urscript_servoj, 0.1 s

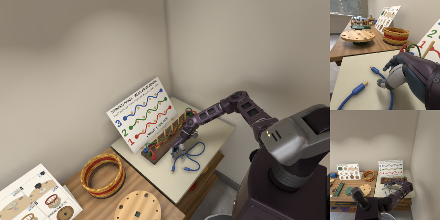R joints 67 59 -102 91 141 -32 -41, 440 -153 51, -32 47 -82, 77 63 6, 15, tips 12 20 104, 13 59 105, 6 37 62, -8 34 55, -18 33 49. Torso joints 652. Base. Camera 155 301 908, 43 -59 -68, -84 -53 -8
servoj([1.1707, 1.0338, -1.7801, 1.5897, 2.4680, -0.5504, -0.7199])
rq_move(207)
set_thumb([0.012, 0.020, 0.104])
set_index([0.013, 0.059, 0.105])
set_middle([0.006, 0.037, 0.062])
set_ring([-0.008, 0.034, 0.055])
set_little([-0.018, 0.033, 0.049])
set_torso([0.652])
set_base([0.000, 0.000, 0.0000])

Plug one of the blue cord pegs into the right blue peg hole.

servoj([1.0939, 1.0568, -1.7089, 1.5951, 2.4860, -0.4236, -0.5354])
rq_move(206)
set_thumb([0.013, 0.020, 0.104])
set_ring([-0.009, 0.034, 0.055])
set_little([-0.017, 0.033, 0.050])
set_base([0.000, 0.000, 0.0002])
